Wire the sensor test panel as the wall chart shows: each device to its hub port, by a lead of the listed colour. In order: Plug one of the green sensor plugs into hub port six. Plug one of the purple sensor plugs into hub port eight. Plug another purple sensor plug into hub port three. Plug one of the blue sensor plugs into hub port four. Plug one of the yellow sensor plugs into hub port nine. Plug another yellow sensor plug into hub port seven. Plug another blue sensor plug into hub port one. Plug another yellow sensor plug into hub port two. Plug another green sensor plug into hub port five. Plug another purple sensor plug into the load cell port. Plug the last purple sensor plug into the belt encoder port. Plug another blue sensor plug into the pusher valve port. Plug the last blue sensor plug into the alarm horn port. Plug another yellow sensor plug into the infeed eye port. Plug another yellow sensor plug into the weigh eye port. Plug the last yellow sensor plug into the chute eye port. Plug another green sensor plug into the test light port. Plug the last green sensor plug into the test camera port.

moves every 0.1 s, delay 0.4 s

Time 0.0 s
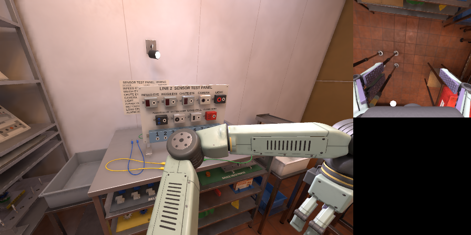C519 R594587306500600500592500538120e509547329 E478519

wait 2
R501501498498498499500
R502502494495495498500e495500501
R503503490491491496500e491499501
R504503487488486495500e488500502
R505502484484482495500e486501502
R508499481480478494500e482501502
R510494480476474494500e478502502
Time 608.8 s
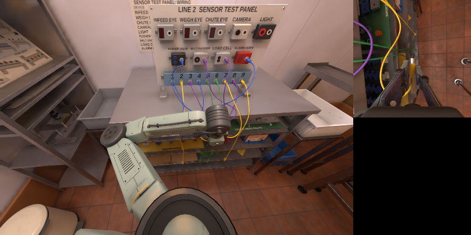C545 R545617336522593529506528404013e446591320 E510545

R475443506489485492500e485466480
R474443507490486493500e484458475
R474442507491485493500e489464479
R474442508491485493500e492464478
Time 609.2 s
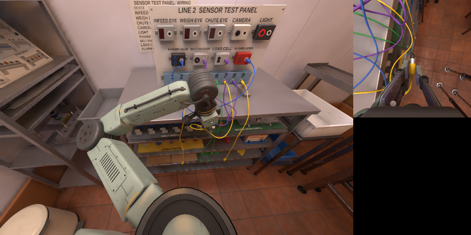C545 R535594338529594520529511405013e438578313 E510545

R473443509490485493500e494460476
R473443510491484493500e498464480
R473442512491483492500e502470486
R473445513492483492500e505473490
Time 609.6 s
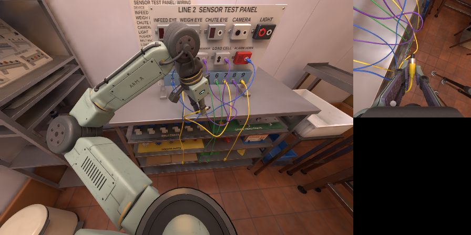C545 R525570340535593513548494413013e433564305 E510545

R472446515492483493500e507472492
R471446518492481492500e510471494
R473450522492480491500e512473497
R472452528491477490500e516477503
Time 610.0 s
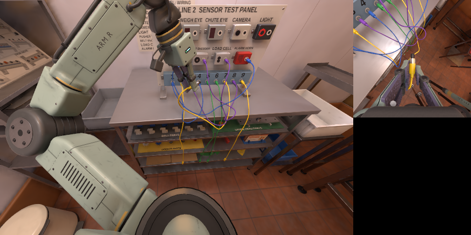C545 R513546345542590510565477427013e432549297 E510545

R475462534491476490500
R479474542492475489500
R487493550494475489500
R494510555495476490500e504505511
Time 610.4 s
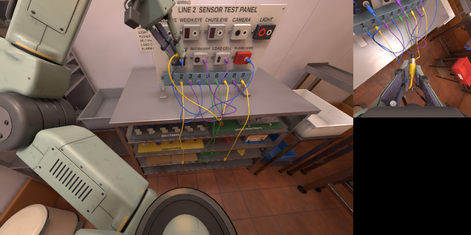C545 R500521353551585512579459454013e438535295 E510545

R501523554496480491500e500512512
R505527549497485493500e501514514
R506523536498490496500e502512512
R505516525499494498500e503507510
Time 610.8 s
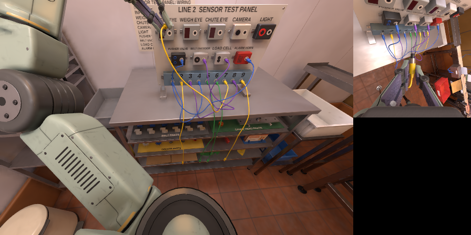C545 R493512368558579520582445483013e442532298 E510545

R503508514
R501504508
R500502503
hold
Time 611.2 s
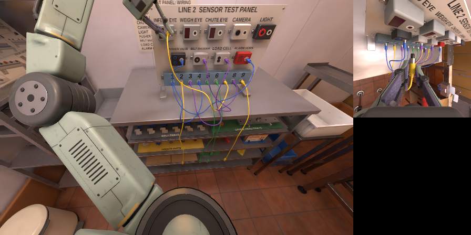C545 R494521387560575529577436504013e443536304 E510545

hold
hold
R500501506500499500500
R500501512
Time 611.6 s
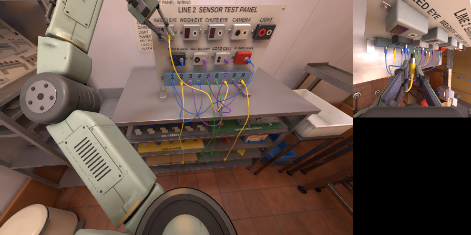C545 R495523391560574530576436506013e444537306 E510545

R500501519501498500500
R500501524
R500501521
R500501515
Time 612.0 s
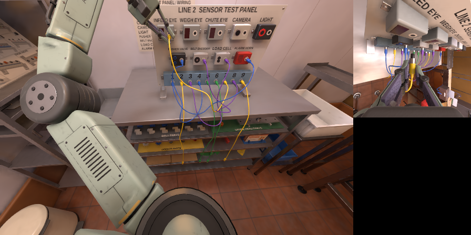C545 R495524392560574530576436506013e445537306 E510545

R500500508
R499499505
R499500505501499500500
R500501504
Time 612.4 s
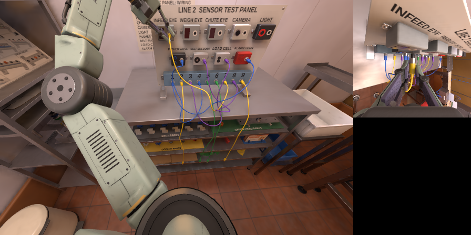C545 R495524401559574532576436507013e452536312 E510545

hold
hold
R500501505
R500501508
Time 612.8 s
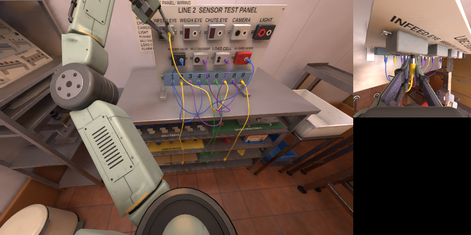C545 R494524402559574532576436507013e453536313 E510545

R500501510
R500501512
hold
hold
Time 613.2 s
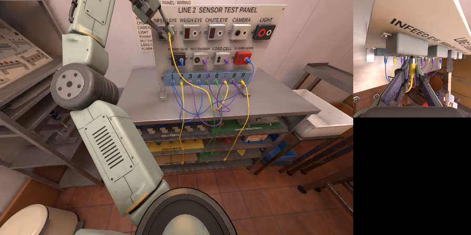C545 R494524403559574532576436507013e453536314 E510545

hold
hold
R500501503
R500501499e491500493
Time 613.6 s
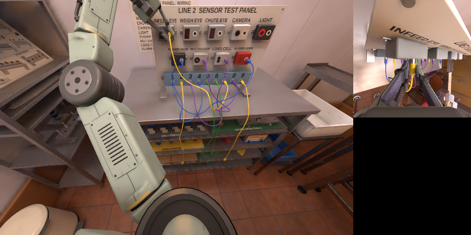C545 R494524405559574531577436507013e456535316 E510545

R500501498
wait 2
R500501500
R500501500499500500516
hold
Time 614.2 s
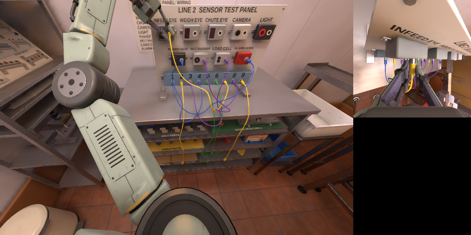C545 R494524404559574533576436507013e454535313 E510545

hold
R500500500
hold
hold
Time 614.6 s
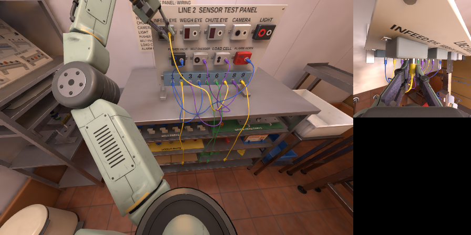C545 R494524404559574532576436507015e454535314 E510545

R499498499
R494492492
R488484483
R485480472
R486480467
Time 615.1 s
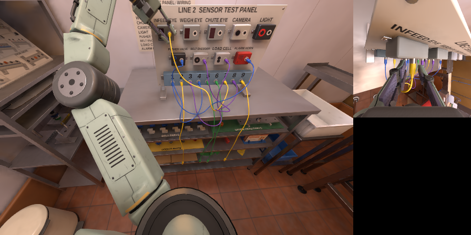C545 R494524404559574532576436508029e454535314 E510545

R491488476
hold
hold
hold
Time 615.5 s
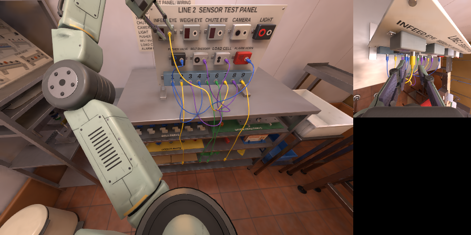C545 R490519398559574532576436508029e451533310 E510545

R500499488501504503511e496496492
R501500475503508507500
R503504458504514513500
R505509447504519516500e482500477
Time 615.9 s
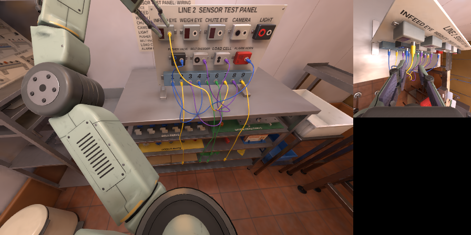C545 R488516392559574532576436508029e448533306 E510545

R508517442504523518500e481503477
R510524444504525518500e482508481
R511532447503527517500e483514486
R512537451502527516500e484517490
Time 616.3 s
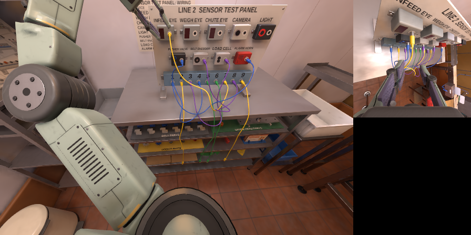C545 R489517383555578529582443497040e444532302 E510545

R513543456502528514500e485522495
R513547462502527513500e486518491
R513551468502527511500e487516490
R513554472502527510500e488513487
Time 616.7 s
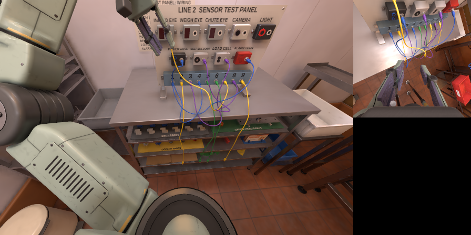C545 R493526360542589519587466465040e436535293 E510545

R512556477502527509500e489515490
R511557482502526508500e491514492
R510558486503525507500e491515493
R509560489504524506500e492523500
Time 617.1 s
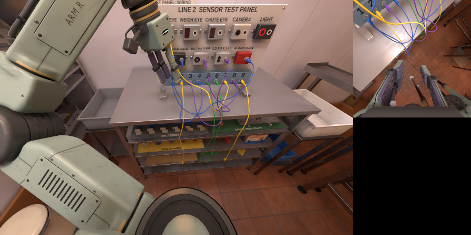C545 R499548342528596508569486429040e429544287 E510545

R508561492504524505500e493532507
R508562496504523505500e495536511
R507560499505522505500e496535509
R507561501506522505500e497536508
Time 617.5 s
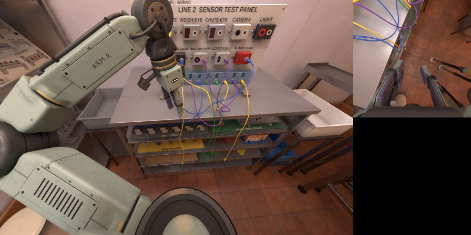C545 R503569335519598504544495410040e426549285 E510545

R505560503507521505500e499534506
R505561505508521505500e500532504
R504560507508520506500e499530503
R504560508509519506500
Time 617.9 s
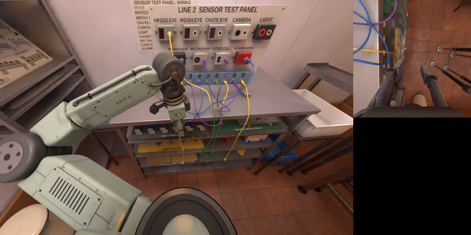C545 R506594333513599505512503401040e423563288 E510545

R504561509510518506500
R504559510511518507500
R503560511511518509500e503527503
R503559511512517510500
